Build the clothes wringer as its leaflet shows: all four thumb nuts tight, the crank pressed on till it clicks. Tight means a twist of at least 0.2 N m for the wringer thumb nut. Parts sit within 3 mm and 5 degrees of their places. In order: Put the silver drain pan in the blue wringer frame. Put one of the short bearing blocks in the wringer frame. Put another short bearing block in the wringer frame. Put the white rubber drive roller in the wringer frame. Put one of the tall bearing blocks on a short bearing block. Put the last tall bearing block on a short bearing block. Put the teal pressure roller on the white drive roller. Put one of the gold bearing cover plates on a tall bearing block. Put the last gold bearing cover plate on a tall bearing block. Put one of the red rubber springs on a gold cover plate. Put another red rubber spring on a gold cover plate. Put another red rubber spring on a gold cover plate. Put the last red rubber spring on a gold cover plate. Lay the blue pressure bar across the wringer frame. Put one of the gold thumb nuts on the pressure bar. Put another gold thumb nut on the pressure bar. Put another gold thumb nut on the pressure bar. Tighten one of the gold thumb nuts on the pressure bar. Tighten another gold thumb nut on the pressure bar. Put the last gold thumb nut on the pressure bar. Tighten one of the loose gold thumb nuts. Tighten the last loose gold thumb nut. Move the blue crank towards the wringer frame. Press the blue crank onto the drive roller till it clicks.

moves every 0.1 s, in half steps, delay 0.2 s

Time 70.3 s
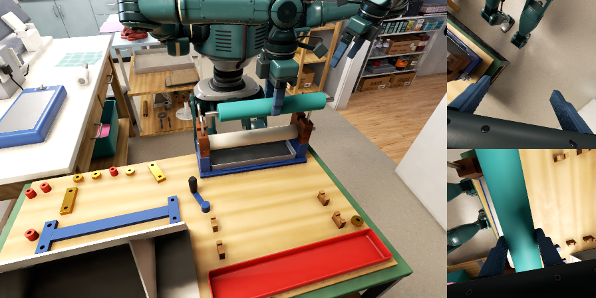C541 R527581387501600499519499402044e449526398 L591571434483597519576500566094e641541482

R489570517e490528491
R498560505e501526491
R501540502e504518494
R500518500e501508497
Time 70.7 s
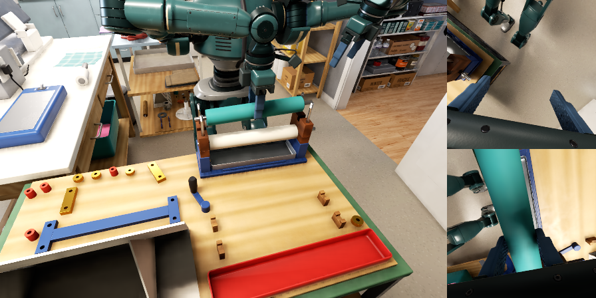C541 R521594394500600500520500402044e446531397 L591571434483597519575500566094e641541482

R500510500e502502499
R500510500
R500512500
R500512500
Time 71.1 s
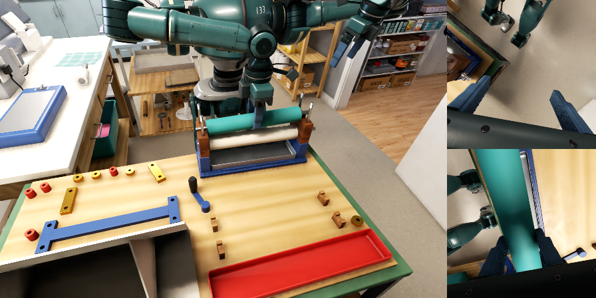C541 R521600394500600500520500402044e446533396 L590571434483597519576500566094e641541482

R501508502
hold
hold
hold
